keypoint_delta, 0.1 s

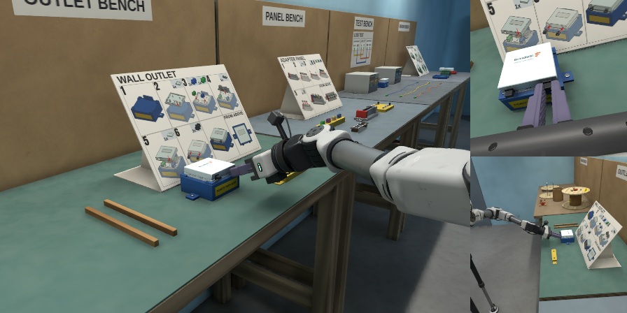R 4 286 771, -72 42 55, 61 0 79, 10. Base. Camera 1139, 0 31 95, 100 1 0

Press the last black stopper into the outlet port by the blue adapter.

R496501503505500507493500491 B500500500
